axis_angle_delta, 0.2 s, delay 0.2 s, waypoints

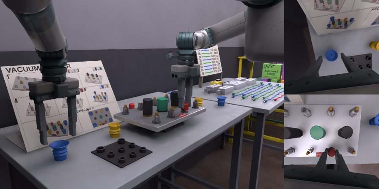R 389 -18 94, 0 -1 -100, -15 -99 1, 30. L 504 483 74, 0 0 -100, 0 -100 0, 80. Base. Camera -118 797 340, 66 -72 -21, -74 -68 0

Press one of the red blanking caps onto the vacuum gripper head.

right position: 0.0 0.0 -1.8; rotation: 0.85 -0.20 -0.49 0.6; gripper: 1.9
left rotation: -0.63 0.45 -0.63 0.1
base: 0.0 0.0 0.0
